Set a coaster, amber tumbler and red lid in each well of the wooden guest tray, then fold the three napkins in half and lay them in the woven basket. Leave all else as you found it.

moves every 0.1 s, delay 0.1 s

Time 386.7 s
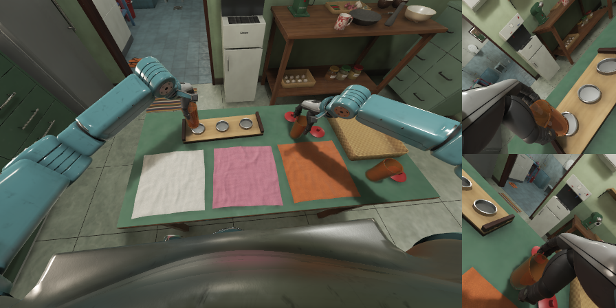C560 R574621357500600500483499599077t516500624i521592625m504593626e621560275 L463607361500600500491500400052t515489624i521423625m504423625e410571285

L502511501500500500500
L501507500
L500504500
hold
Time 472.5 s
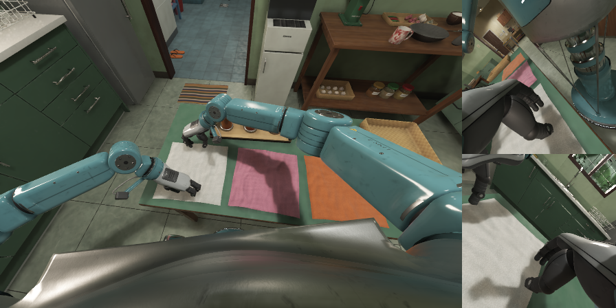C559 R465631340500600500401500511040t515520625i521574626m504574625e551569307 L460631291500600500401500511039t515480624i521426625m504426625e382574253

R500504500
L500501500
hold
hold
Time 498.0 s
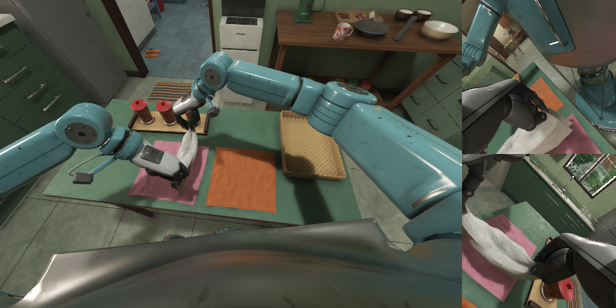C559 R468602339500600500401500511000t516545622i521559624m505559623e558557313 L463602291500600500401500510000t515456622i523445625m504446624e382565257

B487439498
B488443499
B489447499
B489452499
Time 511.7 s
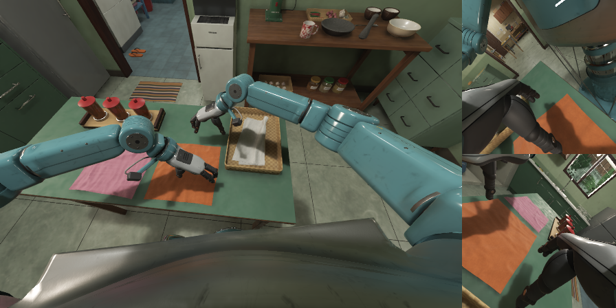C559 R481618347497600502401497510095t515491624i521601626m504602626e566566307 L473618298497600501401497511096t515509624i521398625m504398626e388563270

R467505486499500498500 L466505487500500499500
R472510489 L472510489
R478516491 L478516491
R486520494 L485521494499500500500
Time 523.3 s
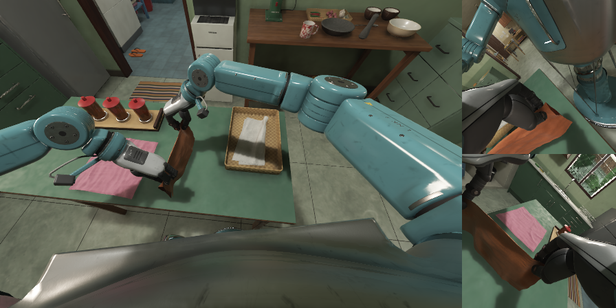C559 R462602339500600500401500510000t516546621i522558625m504558623e552553311 L455602291500600500401500510000t516455622i521442625m505441624e375551254

R501500502 L501500501
R503500503501500500500 L503500503
R506500506 L505500506
R508500509501500500500 L508501508
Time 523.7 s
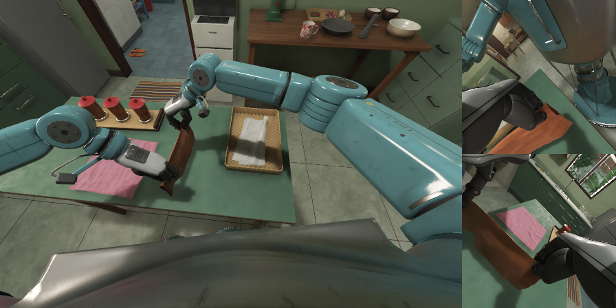C559 R463602340500600501401500510000t516546621i522558625m504558623e553553311 L456602292500600500401500510000t516455622i521442625m505441624e375551254

R510501512502500500500 L510501511
R513501515 L513501515e509503518
R516501518501500501500 L516500518500500501500
R518501520502500502500 L518500520500500502500
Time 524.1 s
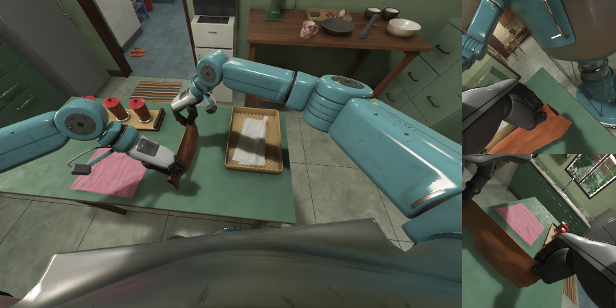C559 R467603345500600503401500510000t516546621i522558625m504558623e555553312 L460602296500600499401500510000t516455622i521442625m505441624e378553261

R519501521502500503500 L519501521501500503500
R519501522502500503500 L519501521501500503500
R519501522 L519501521501500503500
R519501522501500502500 L519501521
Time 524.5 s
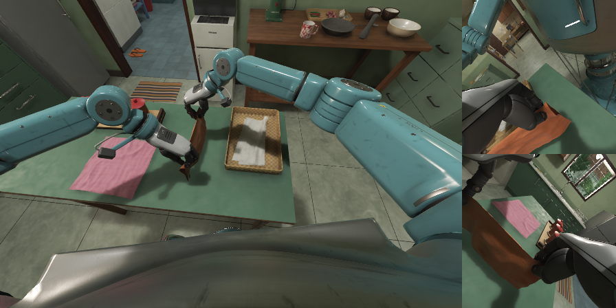C560 R475604355496600506400495509000t516546621i522558625m504558623e560555313 L468603306496600500401496509000t516456622i521442625m505441624e387556271

R519501521502500503500 L519501521500500502500
R519501521502500503500 L519501521500500503500
R519501521502500503500 L519501521501500503500
R519502521502499502500 L519501521501500503500
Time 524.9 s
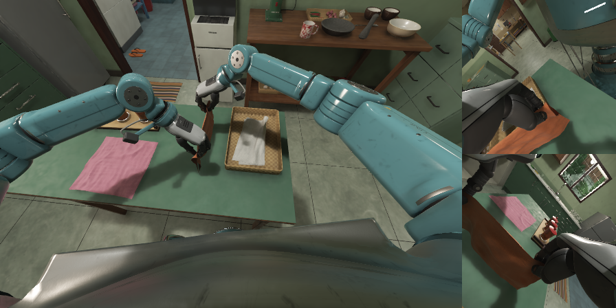C560 R483604364492599508401491508000t516546621i522558625m504558623e563556312 L476604315492600500401492509000t516456622i521442625m505441624e396557280

R520502520502499502500 L520501521501500503500
R520502519502500503500 L521502519501500503500
R523503517502500503500 L523503517501500503500
R524505514502500502500 L524505514e526497515
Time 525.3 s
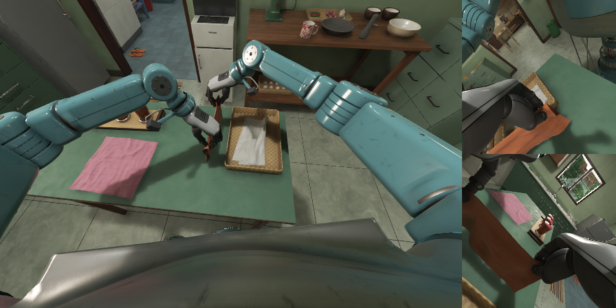C559 R492604372488599511401487508000t516546621i522558625m504558623e564556311 L485604324487599501401487511000t516456622i521442625m505441624e407556289

R526507510501500502500 L525507509500500502500
R527508506501500503500e517504498 L526508505500500503500
R527509503501500503500 L527509502501500503500
R527511501500500503500 L527510501501500502500
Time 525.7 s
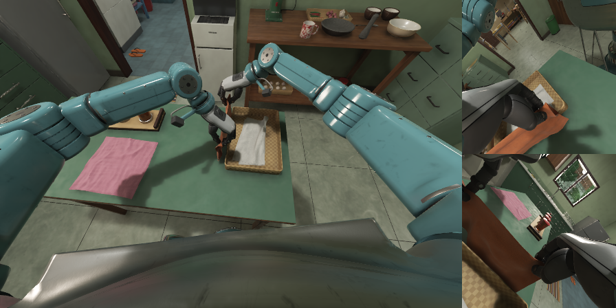C559 R503607376484598513402483508000t516546621i522558625m504558623e569558310 L496607327483599501402483511000t516456622i521442625m505441624e418556295

R526512500500500502500 L527512499501500502500
R526512500500500502500 L526513499501500503500
R526513499500499503500 L526513498
R525513498500499503500 L525513498500500502500
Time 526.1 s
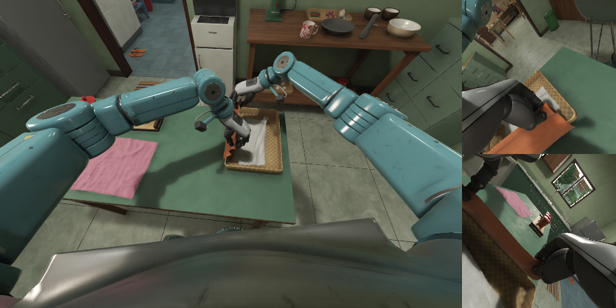C559 R514612376480597513402479508000t516546621i522558625m504558623e577562308 L507612327479598502403479511000t516456622i521442625m505441624e430557298

R522512498 L523513498
R519511499 L520511498
R515508499 L515509498
R512506499 L512507499
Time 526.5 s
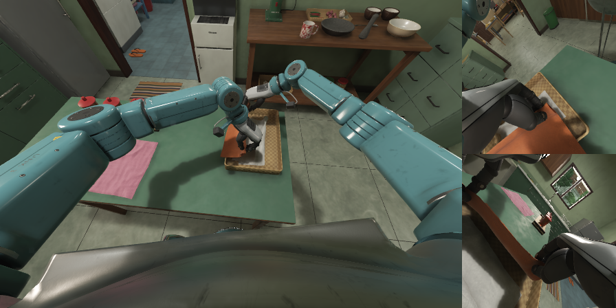C560 R523618376478597512403477506000t516546621i522558625m504558623e582566307 L516617327478597501403478509000t516456622i521442625m505441624e440560298

R508504500 L508505499
R505503500 L505502499
L502501500
hold
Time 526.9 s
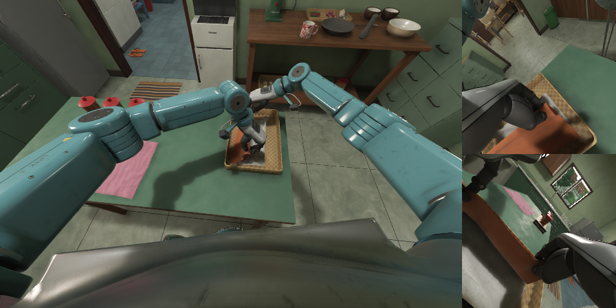C560 R526619375478597512403477506000t516546621i522558625m504558623e583566306 L519619327478597502403478509000t516456622i521442625m505441624e444561298

hold
hold
R502502500 L502502499
R506504500 L505504499
R510507499 L510507499
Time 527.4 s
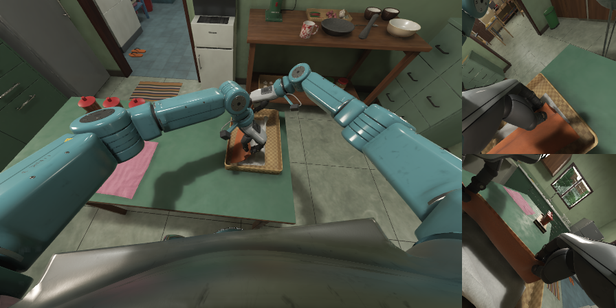C559 R527619375478597512403477507000t516546621i522558625m504558623e583566305 L519619326478598502403478510000t516456622i521442625m505441624e444561298

R513509499 L513509498
R514511499 L514511498
R514511499 L514511499
R514512499500500501500 L513512498500500501500
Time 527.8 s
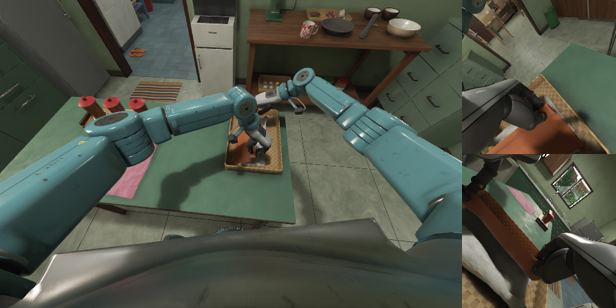C560 R531623375478597512403477506000t516546621i522558625m504558623e584568305 L524623326478597501403478509000t516456622i521442625m505441624e449563297

R514513498 L513512498501500502500
R512513498500500502500 L513513499501500502500
R511513499501500502500 L512513499500500502500
R508510500 L508511499
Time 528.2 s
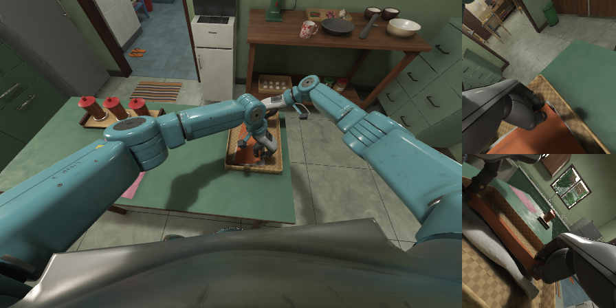C560 R537629374476596512403475506000t516546621i522558625m504558623e585570304 L530629326475597502404475509000t516456622i521442625m505441624e457564295

R505507500500500501500 L505507499
R502504500 L503503499
L501501500
hold
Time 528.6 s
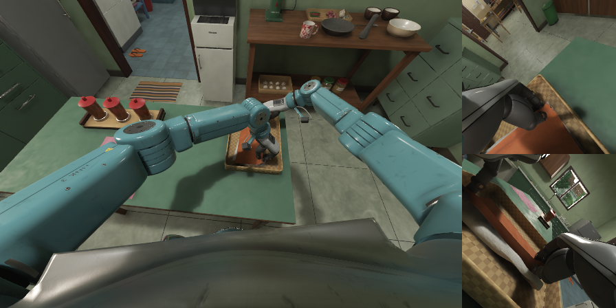C559 R540631373475596513404474507000t516546621i522558625m504558623e583570302 L532631325475597502404475510000t516456622i521442625m505441624e461565294

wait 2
Rt501509496i498489496m500499500 Lt501489495i499511495m500503498
Rt500494501i499500499m500505501 Lt500505500i500500499m500497500
Rt499481502i499509500m500509501 L500500500501500501500t499517502i500491500m499492501
Rt500479503i500511501m500510502 Lt499520503i500489501m499491501
Rt500483502i500510501m500506501 L500500500500500500500
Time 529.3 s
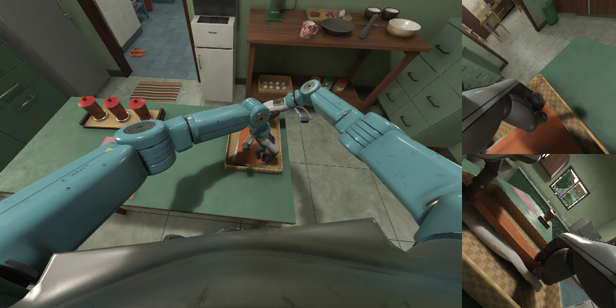C560 R539632374475596513404474506000t515544622i521558625m504561624e583571304 L532632325475597502404474509002t516457622i521442624m505439624e462565294

Rt500493501 Lt500507501
Ri500501500
hold
hold
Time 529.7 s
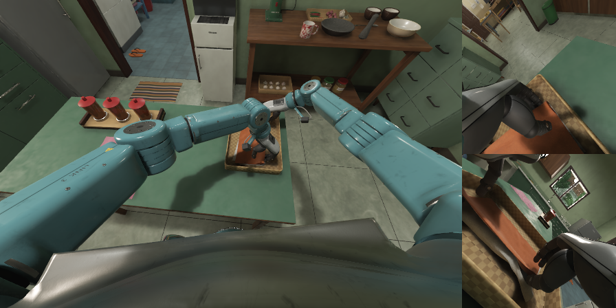C559 R540631373475596513404474507029t515525624i521569626m504568625e583570302 L532631325474597502404474510029t515475625i521431626m504431625e461565294

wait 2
R501498500 L501497500
R502495500 L501494500
R503491499 L502491500
R503489499 L503489500e500492504
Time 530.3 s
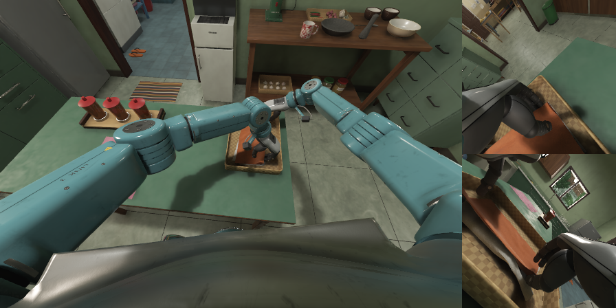C559 R540630373475596513404474507029t515525624i521569626m504568625e584570302 L533630325474597502404474510029t515475625i521431626m504431625e461564294

R503486500e514494499 L504486499e500490504
R504484500 L504484499
R504483500 L504484499
R503485499 L504485500
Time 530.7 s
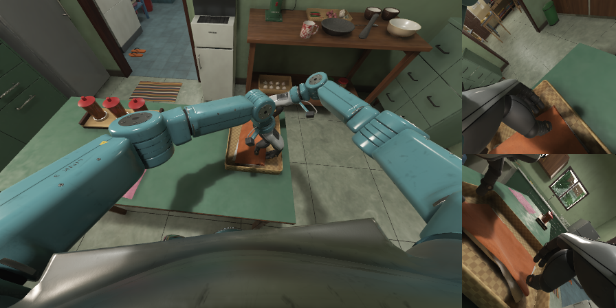C559 R542624373475596513404474507029t515525624i521569626m504568625e589568301 L534624324474597503404474510029t515475625i521431626m504431625e461561296

R503488499 L503488500
R503491500 L502491500
L501495500
R500498500 L501498500
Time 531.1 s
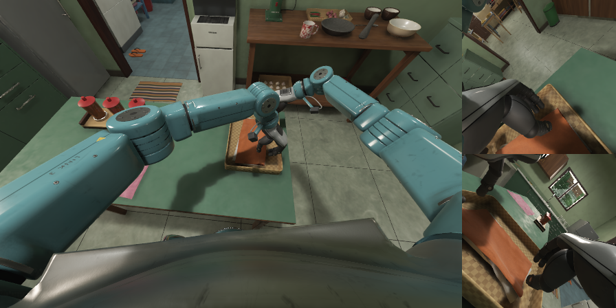C560 R542619374475596513404474506029t515525624i521569626m504568625e593567302 L535619325474597502404474509029t515475625i521431626m504431625e462559296

hold
L500500500
Rt500498500i500502500m500503500 L499500500t500502500i500498500m500498500
R497500499t500492500i500508500m500508500 L497500499t500508500i500492500m500492500
R494499498t500487500i500513500m500513500 L494499498t500513500i500487500m500487500
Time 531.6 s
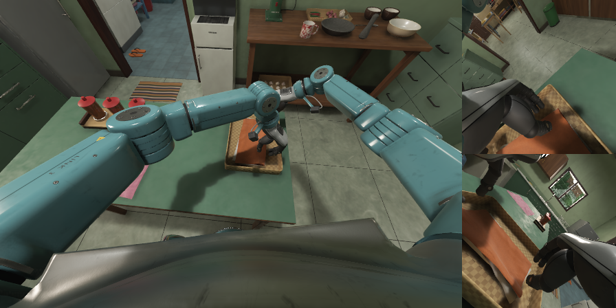C560 R542619374475596513404474506029t515525624i521569626m504569625e593566302 L535619325474597502404474509030t515475625i521431626m504431625e462559297

R489497495t500483500i500517500m500517500 L489497495t500517500i500483500m501484500
R484495492t500482500i500518500m500518500 L483495493t500518500i500482500m501482500
R478493490499500499500t500481500i500518500m500518500 L477494490500500499500t500519500i500482500m500482500
R473492488499500498500t500484500i500515500m500516500 L471493488500500498500t500516500i500485500m500484500
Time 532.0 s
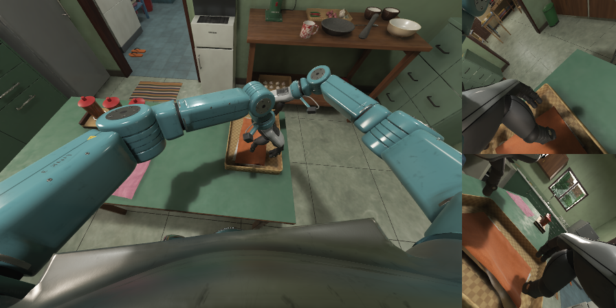C560 R538618372475596513404474506064t515508625i521587626m504587626e594567301 L531618323474597502404474509064t515492625i521413626m504414625e456559298

R466493485499501497500t500489499 L465494486499500497500e454501501
R462495483498501496500 L461495484499500496500e450501497
R460497483498500496500 L459498483499500496500
R459500483498500496500e488496508 L458500483499500496500t500501500
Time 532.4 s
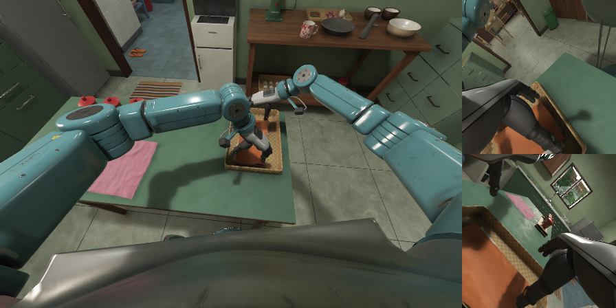C560 R524615365479597511403479507095t515492624i521602625m504602626e594567301 L517615317478598502403478509095t515508624i521398625m504398625e437560298

R460502482497500496500 L458502483499500495500
R460502482497500495500 L459502483499500495500
R460502483497500495500 L459502483499500495500
R460502483497500495500 L459503483499500495500
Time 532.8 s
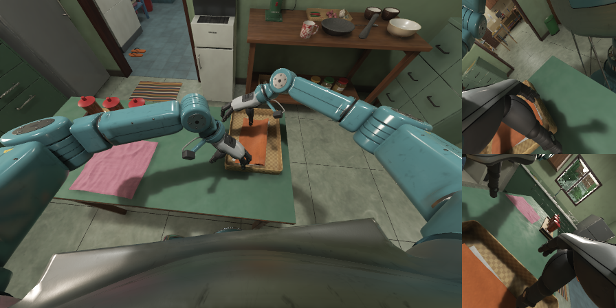C560 R508616358486599507401486508096t515491624i521602625m504602626e588566305 L499616310486599502401486509096t515509624i521398625m504398625e415562291

R461502483498500495500 L459503483499500495500
R460502482498501495500 L459503483499500496500e459495469
R460502482498501496500 L459502483499500496500e461492467
R461502483498500496500 L460503484499500496500
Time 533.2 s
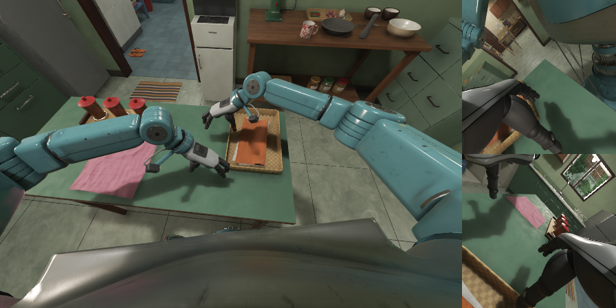C559 R491616350494600504401493510096t515491624i521602625m504602626e576564307 L482616302493600501401493510096t515509624i521398625m504398625e396562279

R465502485498500497500 L463503485499500497500
R468502486498500497500e473496503 L467502487499500497500
R473501488e477496502 L472502489
R477501490500500499500 L476502490500500499500
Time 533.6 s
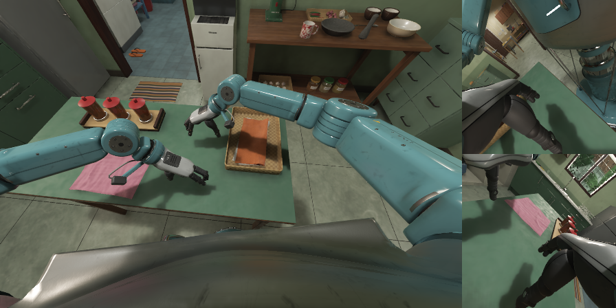C559 R476617343499600500401499510096t515491624i521602625m504602626e563563309 L466617296499600500401499510096t515509624i521398625m504398625e383559265

R482501492 L481501492
R486501493 L486501494
R491501496 L490501496
R494501498 L494500498
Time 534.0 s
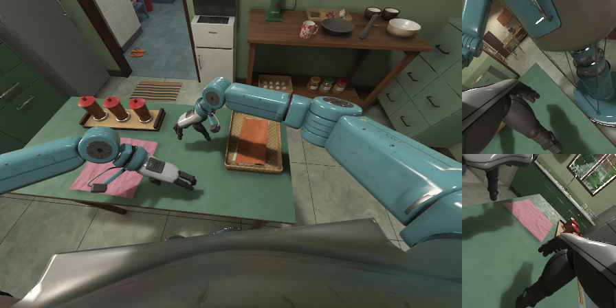C559 R468617339500600500401500511096t515491624i521602625m504602626e556563309 L458618292500600501400500510096t515509624i521398625m504398625e377556257

L497500499
R499500499
hold
hold
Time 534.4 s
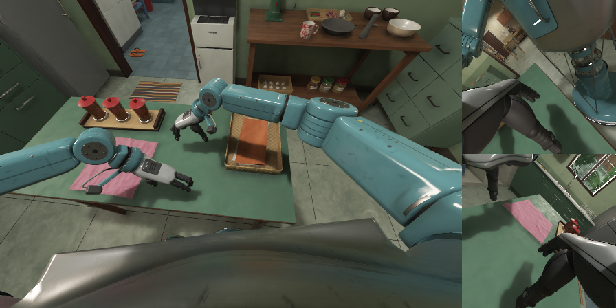C559 R466618339500600500401500511096t515491624i521602625m504602626e555563308 L456618291500600500400500510096t515509624i521398625m504398625e376555255

B500501500
B501506500
B504516500
B506528500
B508539501
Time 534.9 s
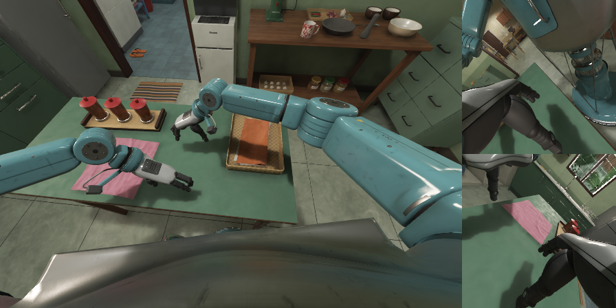C559 R465617339500600500401500511096t515491624i521602625m504602626e553563309 L455617292499600500400499510096t515509624i521398625m504398625e374555256

B510548501
B512555501
B513559500
B514561500
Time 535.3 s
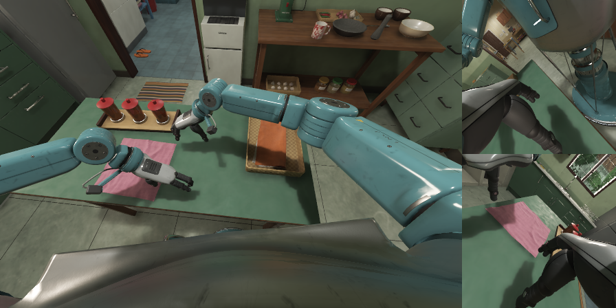C559 R459620339500600500401500511096t515491624i521602625m504602626e547565309 L449620292500600500401500510096t515509624i521398625m504398625e369557256

B514562501
B513560501
B512555501
B510548501
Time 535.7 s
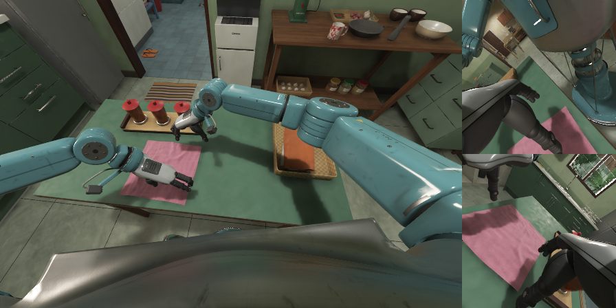C560 R465619337500600500400500509096t515491624i521602625m504602626e551564308 L456619290500600500400500509096t515509624i521398625m504398625e373557253

B508540500
B507530500
B505519500
B502508500
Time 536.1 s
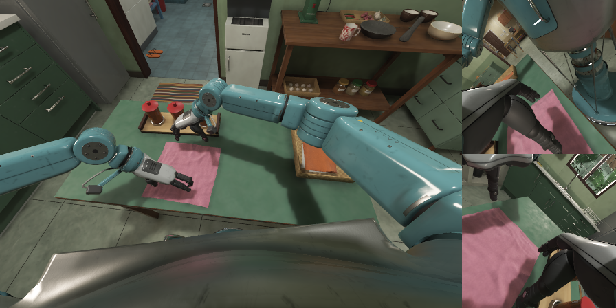C559 R463621335500600500400500509096t515491624i521602625m504602626e552566306 L454621288500600500400500509096t515509624i521398625m504398625e375559251

hold
hold
hold
hold
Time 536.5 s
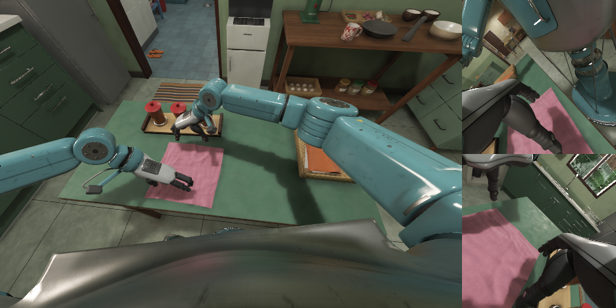C560 R463618334500600500401500510096t515491624i521602625m504602626e552564304 L453618287500600500400500510096t515509624i521398625m504398625e374556251

hold
hold
R500504500 L500504500
R500508500 L499508500
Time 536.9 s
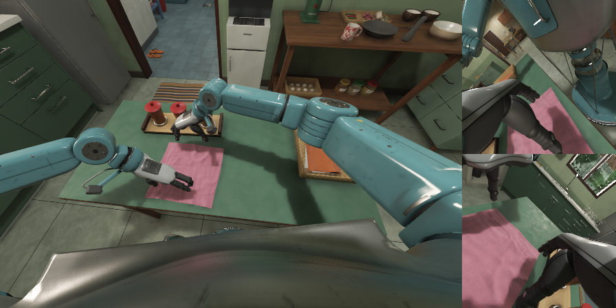C560 R463619334500600500401500510096t515491624i521602625m504602626e552564304 L453619287500600500400500510096t515509624i521398625m504398625e374556251

R499515500500501500500 L499515499500501500500
R499519500500502500500 L499520498500502500500
R499522500500503500500 L499522498500503500500
R499522500500503500500 L499522498500504500500
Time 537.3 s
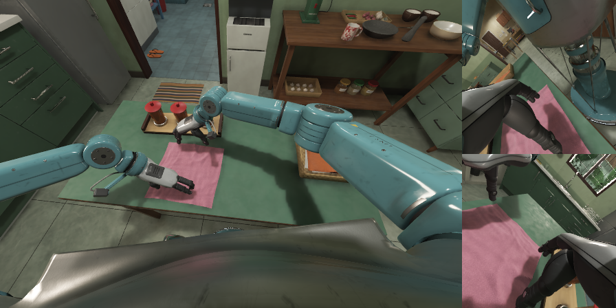C560 R463625334500600500401500512096t515491624i521602625m504602626e551566303 L453625287500600500401500512096t515509624i521398625m504398625e375558251

R499521500500503500500 L499521499500503500500
R500519500 L499519499500502500500
R500514500500501500500 L499513499
R500509500 L500508499
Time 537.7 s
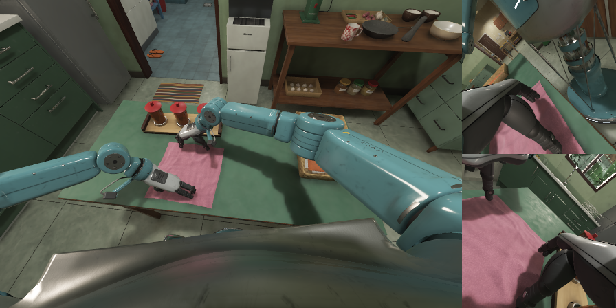C560 R463634334500600500401500516096t515491624i521602625m504602626e549571300 L453634286500600500401500516096t515509624i521398625m504398625e376562252

R500504500 L500504500
hold
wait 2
R500501500 L500501500
R500504500 L500504500
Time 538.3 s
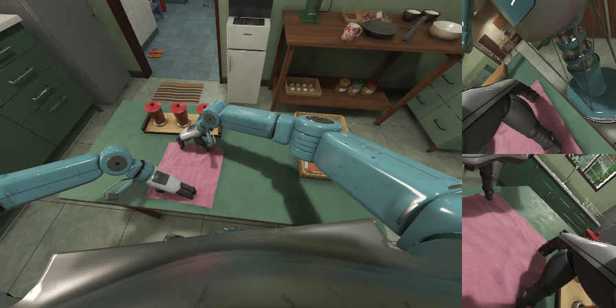C560 R463635334500600500401500516096t515491624i521602625m504602626e548572300 L453635286500600500401500516096t515509624i521398625m504398625e377563252

R500506500 L500506500
R500505500 L500504500
R500503500 L500503500
R500503500 L500503500
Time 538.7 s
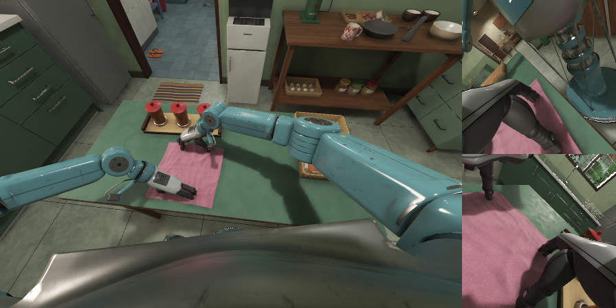C560 R463637334500600500401500516096t515491624i521602625m504602626e548572299 L453637286500600500401500516096t515509624i521398625m504398625e377564252

R500503500
R500503500 L500502500
R500503500 L500502500
hold
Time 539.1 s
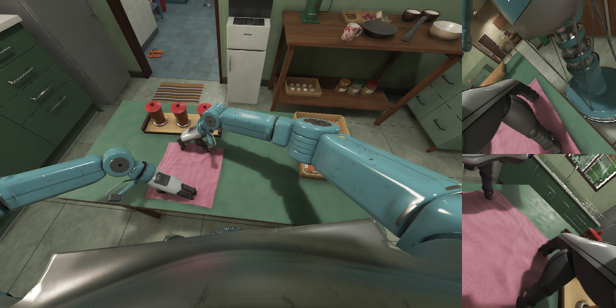C560 R463638334500600500401499516096t515491624i521602625m504602625e547573299 L453638286500600500401500516096t515509624i521398625m504398625e377564252

L499502500
Rm500501500
hold
Rt500508501i500495500m500495500 Lt500495500i500505500m500506500
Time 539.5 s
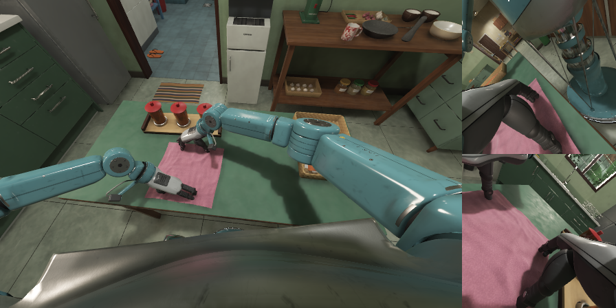C559 R461640339499600500401499516096t515491624i521602625m504602625e546575303 L452640290501600500401501516096t515509624i521398625m504398625e376567256

Rt500513501i500489500m500489500 Lt500489500i500511500m500512500
Rt500513500i500489499m500487500 Lt500489500i500511500m500512500
Rt500508500i500494500m500492501 L499502500i500509500m500512501
R501503500i500499500m500497500 Lt501492499i500504500m500506500
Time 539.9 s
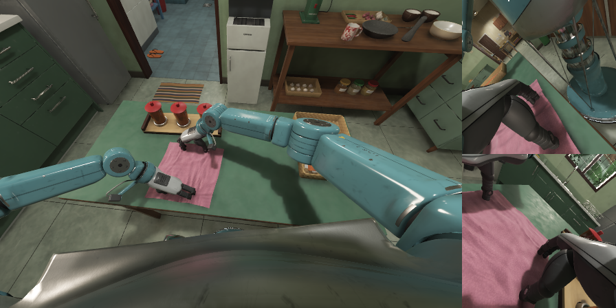C559 R461640339499600500401499516076t515502624i521590625m504595625e546575303 L452640290500600500401500516078t515500625i521408626m504406625e376567256

Rt500509500i500495500m500494500 Lt500496500i500503500m500505500
Rt500511500i500494500m500493500 Li500501500m500501500
Lt500494500i500504500m500503500
Rt501510500i500496500m500493500 L498503500t500490500i500507500m500504500
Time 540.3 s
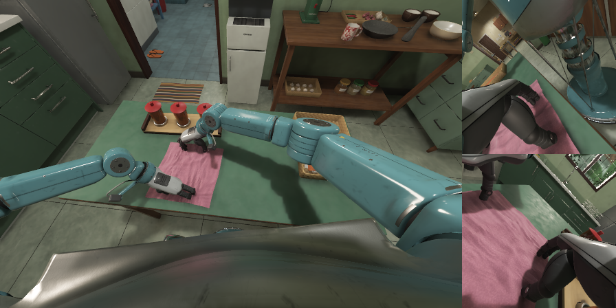C559 R461640339500600500401500516068t515507624i521586625m504592625e546575303 L452640290501600500401501516072t515496624i521410625m504408625e376567256

Ri500497500m500493500
Rt500505500 Lt501491500i500507500m500505500
Lm500505500
Rt500503500 Lt501495500
